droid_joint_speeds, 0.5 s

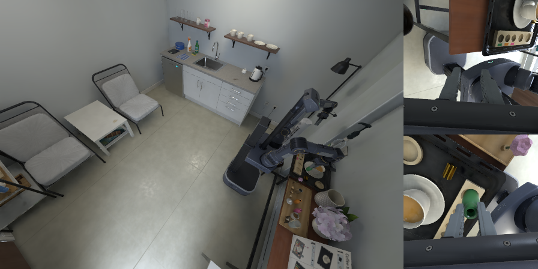R joints -67 7 -42 103 -14 81 83, 349 -136 1191, 0 0 -100, -82 -57 0, 19. L joints 12 7 -34 78 15 106 -44, 321 417 1215, 0 -57 -82, 0 -82 57, 31. Torso joints 584. Base. Camera -259 -1094 2167, -27 55 -79, 83 54 9

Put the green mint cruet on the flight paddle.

[-0.13, 0.52, 0.20, -0.12, 0.34, -0.20, 0.19, 1.00, 0.00, 0.00, 0.00, 0.00, 0.00, 0.00, 0.00, 0.72, 0.001, 0.000, 0.000, 0.000]
